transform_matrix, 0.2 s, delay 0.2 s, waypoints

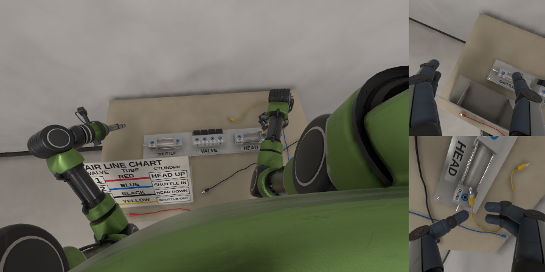R 382 -447 965, 21 5 -98, 93 30 21, 25, tips 0 -22 130, 12 21 130, -12 20 131. L 491 247 1174, 47 13 -87, 9 -99 -10, 126, tips 0 75 145, 12 -74 147, -12 -74 147. Base. Head -19 67. Camera 89 -20 1822, 37 -13 -92, -32 -95 0
right matrix: -0.304 0.930 0.206 0.382 0.953 0.300 0.053 -0.447 -0.013 0.213 -0.977 0.965; gripper: 0.025; thumb: 0.000 -0.022 0.130; index: 0.012 0.021 0.130; middle: -0.012 0.020 0.131
left matrix: 0.878 0.094 0.470 0.491 0.037 -0.991 0.129 0.247 0.478 -0.096 -0.873 1.174; gripper: 0.126; thumb: 0.000 0.075 0.145; index: 0.012 -0.074 0.147; middle: -0.012 -0.074 0.147
base: 0.000 0.000 0.000
head: -0.329 1.162

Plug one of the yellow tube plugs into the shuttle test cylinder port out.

right matrix: -0.280 0.947 0.158 0.379 0.960 0.276 0.046 -0.446 0.000 0.165 -0.986 0.954; index: 0.012 0.020 0.130; middle: -0.012 0.020 0.130
left matrix: 0.878 0.094 0.470 0.490 0.037 -0.991 0.129 0.246 0.478 -0.096 -0.873 1.174
base: 0.000 0.000 -0.001
head: -0.327 1.147
